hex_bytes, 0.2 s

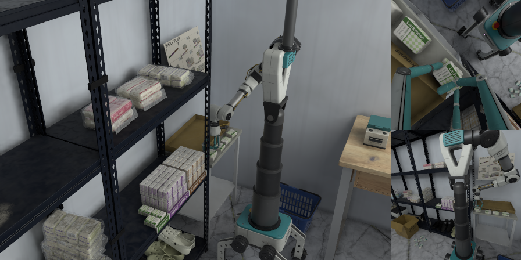R 109 1402 2202, 0 100 0, -16 0 -99, 69, tips 0 -43 200, -31 -18 157, -38 24 200. Base. Camera 2117, 0 49 87, 100 0 0

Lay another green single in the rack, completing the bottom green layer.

800800800800800800B2780087E7E680080080087F7447D1800800800
